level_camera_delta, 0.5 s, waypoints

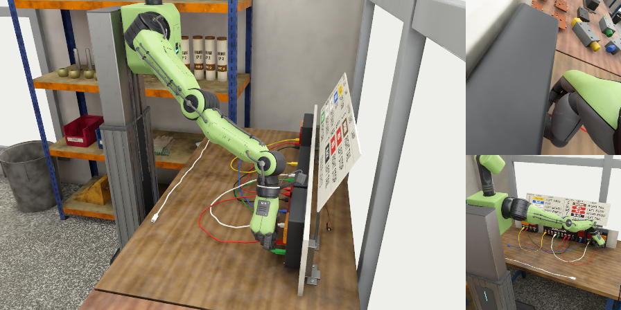R 110 663 812, 21 96 17, -42 25 -87, 0, tips 15 39 106, 19 53 108, 7 45 63, -10 43 55. Base. Camera 697, 0 44 90, 100 0 0

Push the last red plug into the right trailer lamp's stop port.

R516494500498499493500t504513492i503488493r499499500 B500500499
